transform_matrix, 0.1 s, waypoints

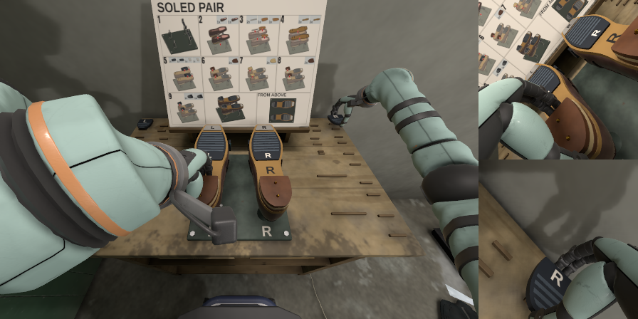R 756 -381 48, 0 0 -100, 100 6 0, 53, tips 13 6 105, 18 72 106, 4 72 105. L 378 66 171, 0 -1 -100, -100 8 0, 59, tips 12 -4 104, 17 -76 105, 4 -75 105. Base. Head 0 33. Camera 237 -1 420, 64 0 -77, 0 -100 0
right matrix: -0.061 0.998 -0.002 0.756 0.998 0.061 0.001 -0.381 0.001 -0.002 -1.000 0.048; gripper: 0.053; thumb: 0.013 0.006 0.105; index: 0.018 0.072 0.106; middle: 0.004 0.072 0.105
left matrix: -0.080 -0.997 -0.004 0.378 -0.997 0.080 -0.007 0.066 0.007 0.004 -1.000 0.171; gripper: 0.059; thumb: 0.012 -0.004 0.104; index: 0.017 -0.076 0.105; middle: 0.004 -0.075 0.105
base: 0.000 0.000 0.000
head: 0.002 0.569

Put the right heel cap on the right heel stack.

right matrix: -0.053 0.999 -0.003 0.716 0.999 0.053 0.001 -0.352 0.001 -0.003 -1.000 0.078; gripper: 0.038; thumb: 0.014 0.020 0.103; index: 0.017 0.062 0.105; middle: 0.004 0.067 0.104
left matrix: -0.086 -0.996 -0.002 0.378 -0.996 0.086 0.000 0.067 0.000 0.002 -1.000 0.184; gripper: 0.076; thumb: 0.012 0.007 0.104; index: 0.017 -0.086 0.105; middle: 0.004 -0.085 0.105
head: -0.001 0.566
